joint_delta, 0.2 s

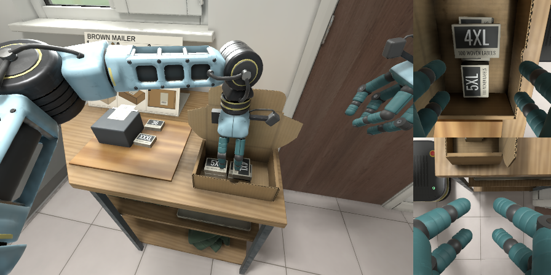R joints 135 52 -118 84 135 -90 29, 489 -238 232, 0 39 -92, 100 0 0, 21, tips 19 -19 131, 19 19 131, -19 19 131, -19 -19 131. L joints 112 19 -100 90 -69 86 -111, 458 16 113, 0 -4 -100, -100 0 0, 71, tips 19 44 131, 19 -43 131, -19 -43 131, -19 44 131. Torso joints 513. Base. Head 11 43. Camera 135 15 459, 72 15 -68, 20 -98 0

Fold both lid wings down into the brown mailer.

R473446509469511528510501t500500500i500500500m500500500r500500500 L535622512567533517455477t500488500i500512500m500512500r500488500 B500500500
